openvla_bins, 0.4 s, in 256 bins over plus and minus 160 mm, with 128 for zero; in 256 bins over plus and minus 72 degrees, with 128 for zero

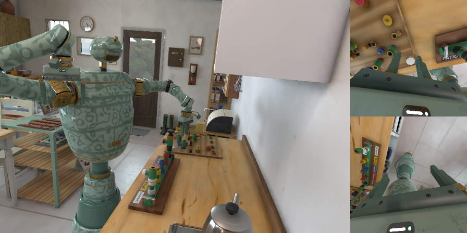R -395 -57 770, -8 96 26, -90 4 -43, 110. L 61 113 1426, -8 96 26, -62 16 -77, 39. Base. Camera 619, 8 -96 -26

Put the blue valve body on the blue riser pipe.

128 128 128 128 128 128 255 130 145 186 128 128 128 91 128 128 128
